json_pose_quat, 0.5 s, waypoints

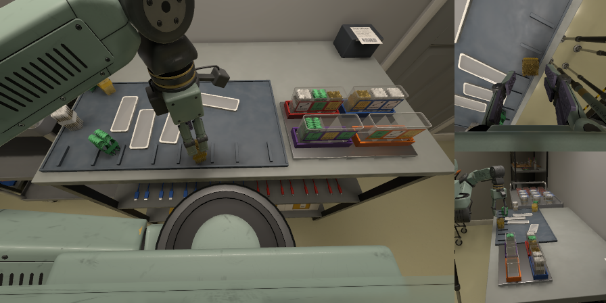R 451 72 113, 0 0 -100, -92 -39 0, 55. Base. Head -1 60. Camera 223 -1 434, 50 -1 -87, -2 -100 0
{"arm": {"position": [0.451, 0.072, 0.113], "rotation": [0.001, 0.834, -0.552, 0.001], "gripper": 0.055}, "base": [0.000, 0.000, 0.000], "head": [-0.019, 1.046]}

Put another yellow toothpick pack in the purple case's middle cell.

{"arm": {"position": [0.450, 0.070, 0.082], "rotation": [0.000, 0.833, -0.553, 0.000]}}
